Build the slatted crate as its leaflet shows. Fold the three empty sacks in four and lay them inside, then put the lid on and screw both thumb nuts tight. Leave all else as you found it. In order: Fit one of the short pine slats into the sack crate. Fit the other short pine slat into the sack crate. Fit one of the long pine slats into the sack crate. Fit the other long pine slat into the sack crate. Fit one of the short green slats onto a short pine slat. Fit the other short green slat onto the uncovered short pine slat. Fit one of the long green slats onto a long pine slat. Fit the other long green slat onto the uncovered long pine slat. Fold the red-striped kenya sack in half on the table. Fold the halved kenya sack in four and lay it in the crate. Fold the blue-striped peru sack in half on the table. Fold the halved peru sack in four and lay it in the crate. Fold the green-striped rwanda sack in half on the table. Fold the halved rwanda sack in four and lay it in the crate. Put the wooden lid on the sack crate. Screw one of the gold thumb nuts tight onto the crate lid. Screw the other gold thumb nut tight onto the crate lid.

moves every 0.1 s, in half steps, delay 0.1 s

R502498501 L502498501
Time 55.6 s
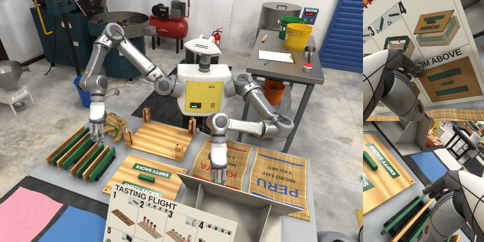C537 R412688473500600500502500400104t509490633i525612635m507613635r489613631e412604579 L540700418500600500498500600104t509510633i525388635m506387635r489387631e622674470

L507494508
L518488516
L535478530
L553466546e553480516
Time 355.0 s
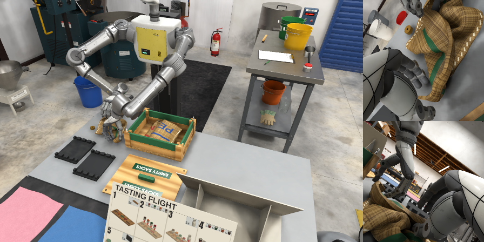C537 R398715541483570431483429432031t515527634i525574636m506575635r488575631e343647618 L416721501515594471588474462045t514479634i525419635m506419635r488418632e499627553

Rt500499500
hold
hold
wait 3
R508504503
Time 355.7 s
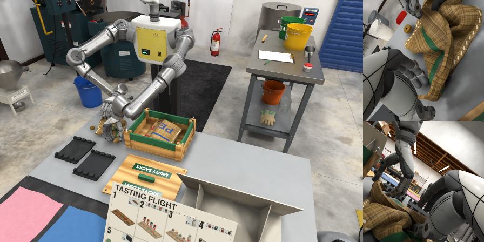C537 R398716540484570431483429432032t515527634i525574636m506575635r488575631e344647617 L417722501515595471588474461045t514479634i525419635m506419635r488418632e499628553

hold
Rt500500499
hold
hold
Ri500497499m500499500r500498500 Lt500499500i500501500m500502500r500502500
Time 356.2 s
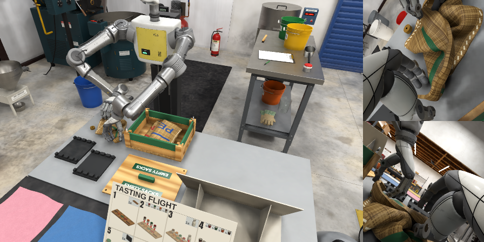C537 R398716540484570431483429432031t515527633i525574636m506575635r488575631e344647617 L417722501515595471588474461045t514479634i525419635m506419635r488418632e499628553

Rt500503501i500494500m500496501r500495500 Lt501495500i500504500m500505500r500505500
Rm500496500r500495500 Li500504500m500505500r500505500
Ri500495500m500495500r500495500 Lt501496500i500504500m500505500r500505500
Rt501504500i500494500m500494500r500495500 Lt501496500i500504500m500505500r500505500
Rt501505500i500494500r500495500 Li500504500m500505500r500505500
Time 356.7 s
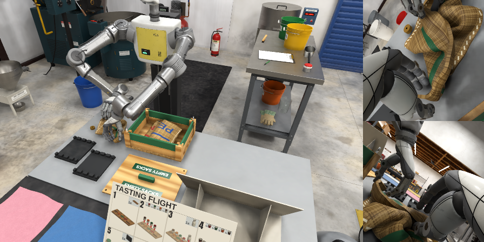C537 R398716540484570431483429432024t515530634i525568636m506571635r488570631e344647617 L417722501515595471588474461035t514475634i525423635m506424635r488424632e499628553

Rt501505500i500494500m500495500r500495500 Lt501496500i500504500m500505500r500506500
Rt501505500i500494500m500494500r500495500 Lt501496500i500504500m500505500r500506500
Rt501505500i500494500r500495500 Lt501496500i500504500m500505500r500506500
R505504504t501505500i500493500m500495500r500495500 Lt501496500i500504500m500505500r500506500
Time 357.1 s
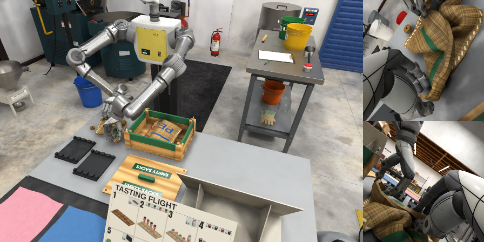C537 R398716540484570431483429432011t516535634i525561636m506564636r488564631e344647617 L417722501515595471588474461025t515471634i525428635m506430635r488431632e499628553

Rt501505500i500493499m500494500r500495500 Lt501496500i500504500m500505500r500506500
Rt501505500i500493498m500494500r500494500 Lt501496500i500504500m500505500r500506500
Rt501505500m500494500r500494500 Lt501496500i500504500m500505500r500506500
Rt501507500m500494500r500494500 Lt501496500i500504500m500505500r500506500
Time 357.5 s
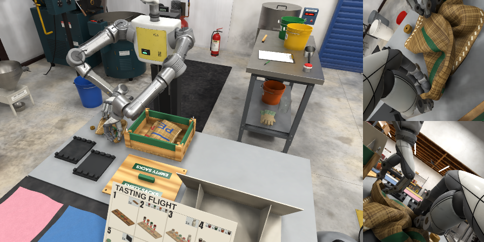C537 R398716540484570431483429432001t517539635i526555636m506557636r488557632e344647617 L417722501515595471588474461015t516466634i525433635m506437635r488439632e499628553

Rt501505499i499498500m500498499 Lt501496500i500505500m500505500r500506500
Rt503523492i496489496m500493496 Lt501496500i500505500m500505500r500506500
Rt505540481i493479490m499487493 Lt501496500i500505500m500505500
Rt507550470i492473484m498483490 Lt501496500i500505500m500506500
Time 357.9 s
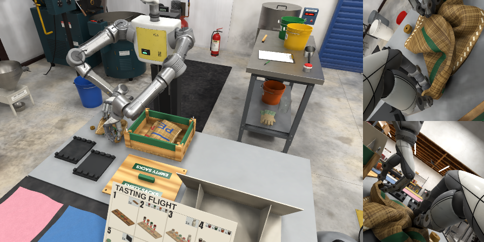C537 R399716540484570431483429432000t517540636i525553635m507556637r488551632e344647617 L417722501515595471588474461004t517461634i525439635m506443636r488446632e499628553

Rt507549471i492473485 Lt501495500i500505500
Rt507546472i493478487m498482490 Lt501494500i500506500
Rt507545472 Lt500497499i500507498
Rt507545472 Lt502487496i498507497m500506497
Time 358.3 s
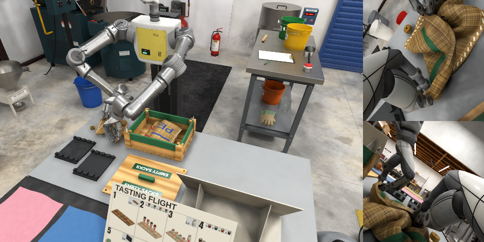C537 R398716540484570431483429432000t517544635i525550634m508556637r488551632e344647617 L417722501515595471588474461001t517461636i525443636m507445637r488448632e499628553

Rt507546472 Lt504469487i495516493m499512494
Rt507545472 Lt507454475i493524487m498516490
Rt507545472 Lt507451471i494528485m498517490
Rt507546472 Lt507451471i496529485
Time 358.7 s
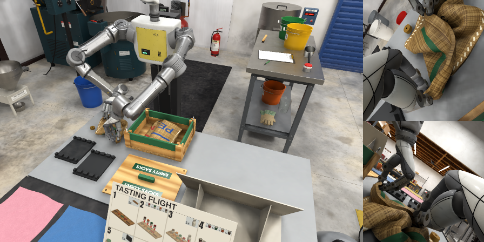C537 R398716540484570431483429432000t517544635i525550634m507556637r488551632e344647617 L417722501515595471588474461000t517460635i522443636m507447637r488448632e499628553

Rt507545472 Lt507452472
Rt507545472 Lt507453472i493528485
Rt507545472 Lt507453472
Rt507545472 Lt507453472
Rt507545472 Lt507453472
Rt507545472 Lt507453472
R505498504502500501500t507545472 L487522609t507453472
R505494504t507545472 L487516609516518495500t507453472
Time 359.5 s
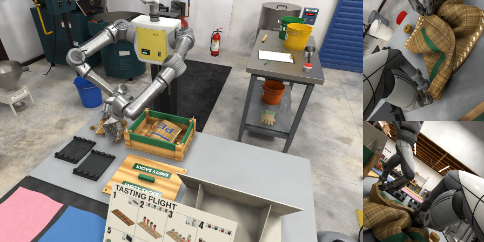C537 R398716540483570431483429432000t517544635i525550634m507556637r488551632e344647617 L417722501515595471588474461000t517458635i525444636m506447637r488448632e499628553

R505486504t507545472 L487504609518516496500t507453472
R503480502503498500500t507545472 L487496609518514496500t507453472
R503474502t507545472 L486492610518514496500t507453472
R502472504503500500500t507545472e502474491 L487490611518514496500t507453472
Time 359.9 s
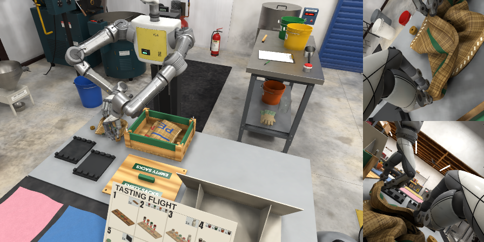C537 R398712540484572432483430430000t517544635i525550634m507556637r488551632e343645617 L417716501515595473590475464000t517458635i525444636m506447637r488448632e500625553

R502468504506502499500t507545472 L491488607518510499500t507453472
R500464503508502499500t507545472 L494484602518504499500t507453472
R496460502511502499500t507545472 L501478597518498499500t507453472
R493454499512504497500t507545472e493450499 L507470592517492501500t507453472
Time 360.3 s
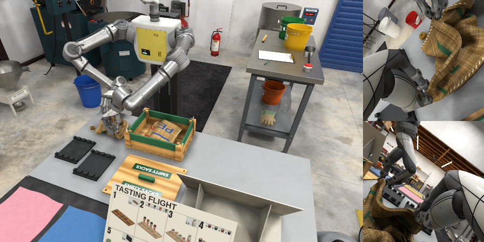C537 R398705540484575436481434427000t517544635i525550634m507556637r488551632e341638618 L417708502514596477593479470000t517458635i525444636m506447636r488448632e503619552

R492452501514504495500t507545472e496450499 L510466589516486502500t507453472
R493452502515504497500t507545472e496450499 L514466584516484502500t507453472
R490452503515506497500t507545472e496450502 L514466577516482502500t507453472
R490452500515506497500t507545472e499450502 L515462569516482502500t507453472
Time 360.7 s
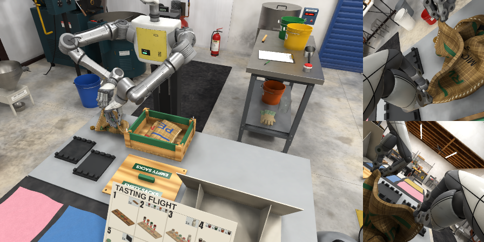C537 R395694540485582445477443421000t517544635i525550634m507555637r488551632e338626620 L421696504513598484598485488000t517458635i525444636m506447636r488448632e511609553

R492454501514504498500t507545472e502456501 L514462564515482504500t507453472
R493462502512504497500t507545472e502466501 L515468559513482503500t507453472
R496472502510504497500t507545472e504482498 L512480557512488501500t507453472
R499484502t507545472e505492494 L506492555510496500500t507453472
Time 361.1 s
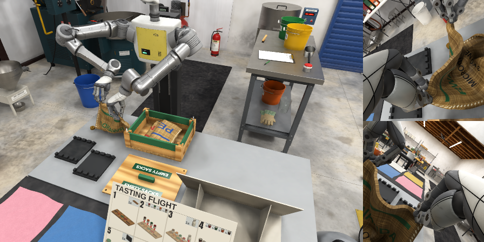C537 R393685540486587453472451417000t518544634i525550634m507555637r488551632e336614623 L425686506510599492599491507000t517458635i525444636m506447636r488448632e519598555

R500494503t507545472 L501504551508502496500t507453472
R502502504502500501500t507545472 L498512549506506495500t507453472
Rt507545472 L496514548t507453472
Rt507545472 Lt507453472
